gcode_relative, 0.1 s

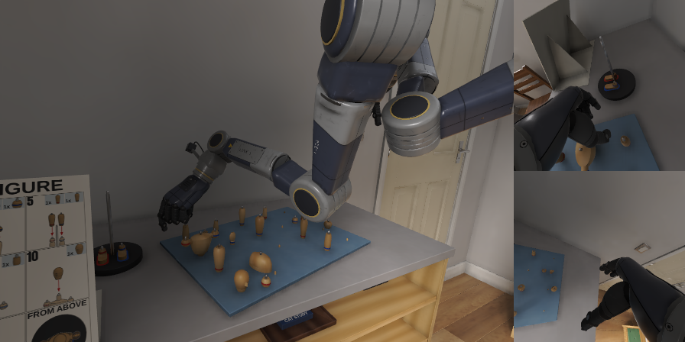R 507 -64 369, 0 0 -100, 100 0 0, 96, tips 15 -12 123, 21 106 124, 4 106 125, -13 107 122, -28 104 102. L 463 479 89, 22 12 -97, 61 -79 3, 28, tips 15 -18 125, 15 -80 126, 6 -44 74, -10 -40 66, -21 -39 59. Base. Camera -250 414 394, 95 -20 -22, -19 -98 4

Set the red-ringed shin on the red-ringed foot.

T2 G91 G1 X1.8 Y-23.9 Z3.7 A-1.1 B0.7 C-3.8 S26.6
